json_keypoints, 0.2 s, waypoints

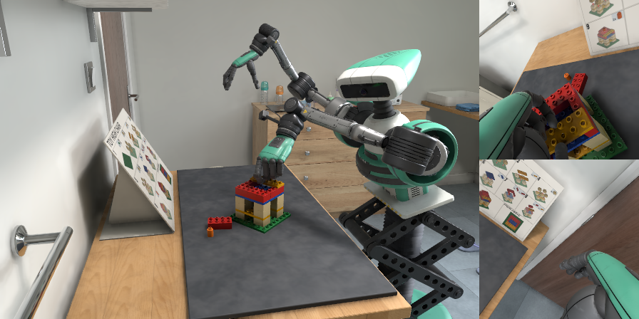R 540 -278 309, 0 -1 -100, 100 0 0, 96, tips 15 -12 123, 21 106 124, 4 106 125, -13 107 122, -28 104 102. L 556 200 106, 3 0 -100, -76 -65 -2, 12, tips 17 -29 106, 18 -66 104, 6 -44 63, -10 -41 57, -22 -42 51. Base. Camera 804 1152 513, -16 -93 -32, -98 18 -1
{"right": {"points": [539.7, -276.9, 429.3, 481.9, -277.8, 309.2, 597.9, -277.4, 309.4], "thumb": [15.0, -12.0, 123.1], "index": [21.1, 105.6, 124.2], "middle": [4.0, 106.3, 125.3], "ring": [-12.5, 106.7, 121.6], "little": [-28.1, 104.4, 102.2]}, "left": {"points": [552.6, 199.6, 225.9, 544.2, 189.8, 105.6, 568.1, 210.3, 106.4], "thumb": [17.0, -28.7, 106.0], "index": [17.8, -66.0, 104.2], "middle": [6.4, -44.5, 62.6], "ring": [-10.2, -41.4, 56.7], "little": [-21.8, -41.5, 51.4]}, "base": [0.0, 0.0, 0.000]}

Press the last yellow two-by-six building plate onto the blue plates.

{"right": {"points": [541.6, -277.5, 430.2, 483.4, -277.5, 310.2, 599.4, -277.5, 310.1], "thumb": [14.9, -12.0, 123.1]}, "left": {"points": [556.0, 200.0, 224.6, 548.6, 194.4, 104.5, 563.9, 207.3, 104.6], "thumb": [18.2, -40.8, 101.5], "index": [19.7, -52.3, 102.8], "middle": [6.4, -44.5, 62.4], "ring": [-10.5, -41.7, 56.6], "little": [-21.2, -40.7, 51.9]}, "base": [-0.1, -0.2, 0.000]}
